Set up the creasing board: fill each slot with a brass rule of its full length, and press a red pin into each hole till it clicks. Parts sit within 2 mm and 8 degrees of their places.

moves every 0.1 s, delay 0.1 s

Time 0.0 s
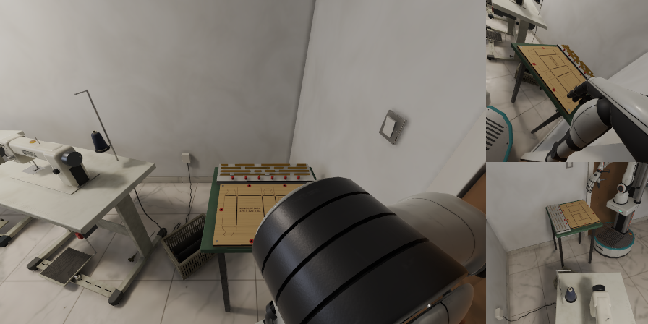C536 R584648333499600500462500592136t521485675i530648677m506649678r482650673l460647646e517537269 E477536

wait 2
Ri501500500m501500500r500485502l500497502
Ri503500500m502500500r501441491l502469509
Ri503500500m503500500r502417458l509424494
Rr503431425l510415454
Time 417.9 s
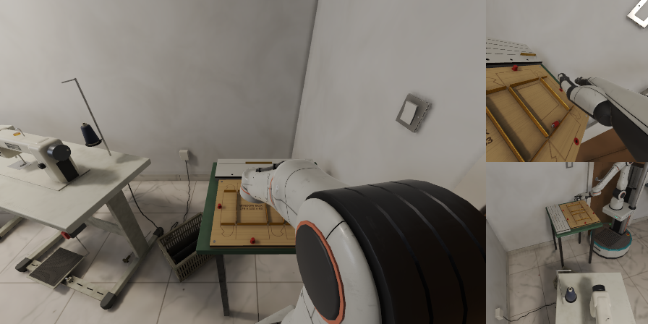C536 R547653376518598507592481535035t585644607i535695648m505707655r475695650l441660635e523537272 E477536

Rt499492507i495482514m500481513r501501499l502506495
Rt493473518i487436533m499408524r503443525l504472516
Rt480453520i489393529m502361482r507379503l514422513
Rt463441506i496403509m503387442r509374451l523396473
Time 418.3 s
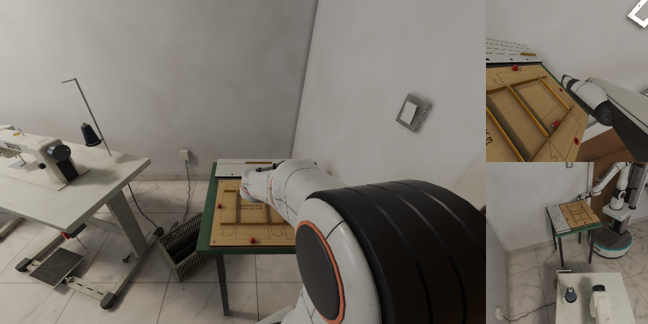C536 R547653376518598507592481535000t574619623i523628682m503612673r479631671l449631646e523537272 E477536

Rt459446492m505450439r507427427l519424442
Rt469464491m502490472r503480449l514471451
Rt485483494i501492498
Rt494495498m500500492r500499494l501500493
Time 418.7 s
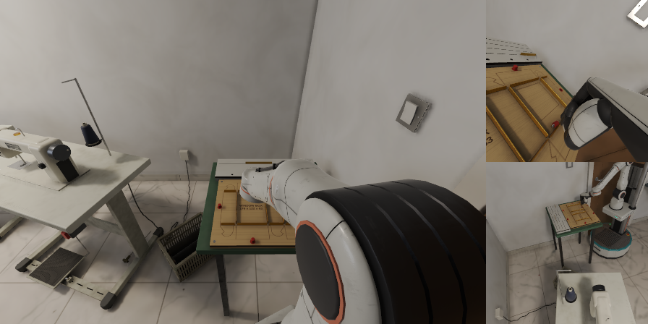C536 R547653376518598507592481535000t532565616i524570677m509562613r486557597l468554591e523537272 E477536

R501501499t498497498i500497499m500500493r500500497l500501494
R501503499499500500500
R502504499
R501505499
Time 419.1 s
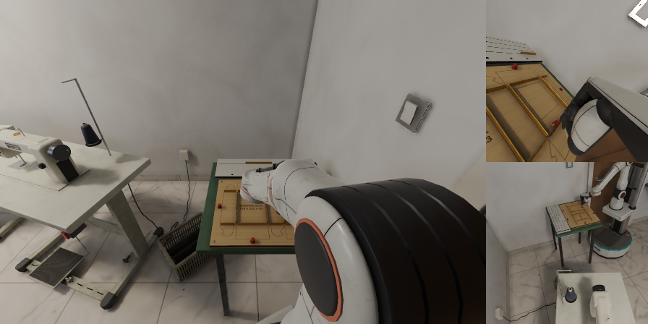C536 R548654376518598506592481535000t530562614i525565676m509562606r486557594l468555585e523537273 E477536

R501505499
R500505500
R500505500
R500504500
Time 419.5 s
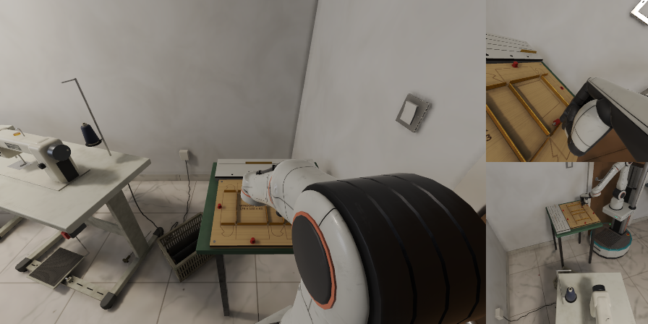C536 R548657376518598506592481535000t530562614i525565676m509562606r486557594l468555585e523537275 E477536

R500502500
R500502500
R500502500
R500503500
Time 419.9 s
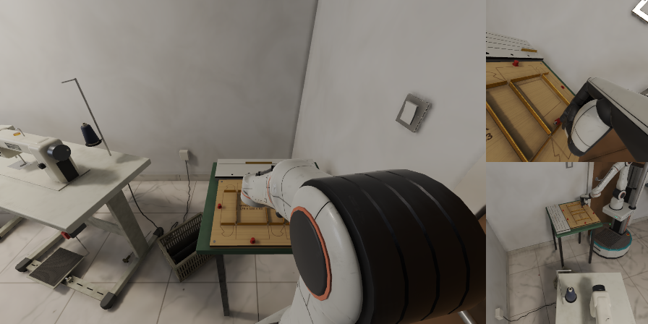C536 R548658376518598506592481535000t530562614i525565676m509562606r486557594l468555585e522537276 E477536

R500503499
R500503499
R500500500
Ri499503501
